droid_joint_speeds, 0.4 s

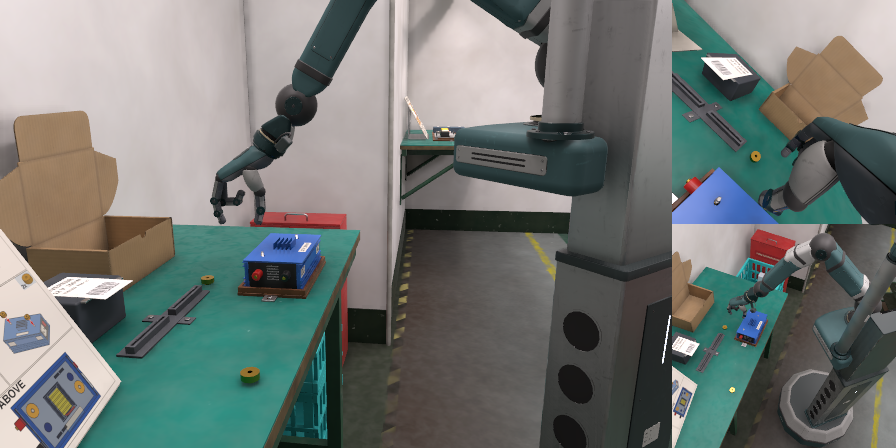R joints -55 44 105 -6 2, 388 491 129, -2 2 -100, 60 80 0, 36, tips 15 10 124, 15 79 125, 6 43 74. Torso joints 719. Base. Camera -556 841 376, 83 -50 -26, -52 -86 -1

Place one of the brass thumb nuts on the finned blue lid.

[-0.06, 0.47, -0.67, 0.21, -0.07, 0.70, -0.001, 0.000, 0.000, 0.000, -0.001, 0.000, 0.000, 0.000, 0.001, 0.000, 0.000, 0.000, 0.000]
